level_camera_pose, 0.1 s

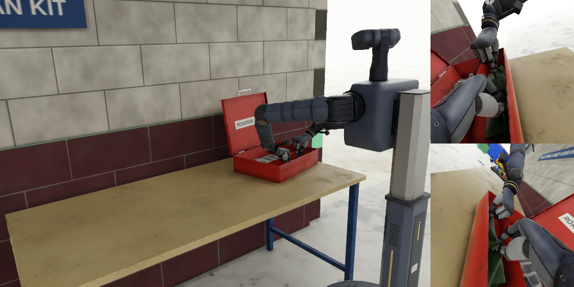R 458 603 1955, -28 96 -7, -85 -29 -44, 0, tips 15 41 125, 22 55 126, 7 45 63, -10 43 56, -22 42 51. L 392 635 1857, 37 93 0, -50 20 -84, 0, tips 15 -39 125, 16 -52 126, 7 -45 63, -11 -43 56, -22 -42 51. Base. Camera 697, -1 25 97, 100 4 0
R615651739472596493415471456000t500500500i500500500m500500500r500500500l500500500 L598659714537593500450520416000t500500500i500500500m500500500r500500500l500500500 B500500500

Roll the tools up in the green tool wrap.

R613652739471596497414473457000t502519493i497481492 Lt502479492i504520492m500500501l501500500
